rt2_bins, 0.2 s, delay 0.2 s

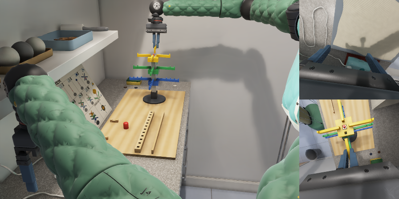R 668 -734 306, 1 28 -96, 100 -3 0, 7. L 808 302 244, 0 0 -100, 0 100 0, 110. Base. Camera 488 787 642, 13 -91 -40, -99 -14 -2

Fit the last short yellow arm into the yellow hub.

0 127 132 128 128 128 128 255 128 128 128 128 128 128 0 128 128 128
